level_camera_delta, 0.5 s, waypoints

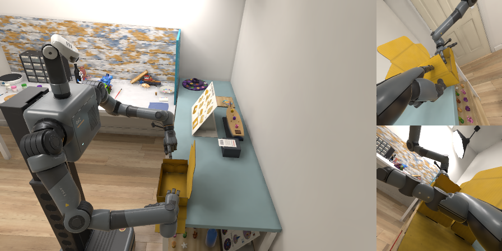R -26 982 735, 2 82 57, 10 -57 81, 67, tips 123 1 31, 27 84 125, 6 85 125, -16 84 121. L -54 898 1018, 4 99 -15, -34 15 93, 3, tips 39 -71 103, 33 -140 100, 6 -40 65, -13 -38 60. Base. Camera 1838, 4 56 83, 100 -7 0

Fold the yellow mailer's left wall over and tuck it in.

R497513501500501501499t500500500i500500500m500496500r500500500 L486500578483466491501t500501499i501494491m500500500r500500500 B500500500
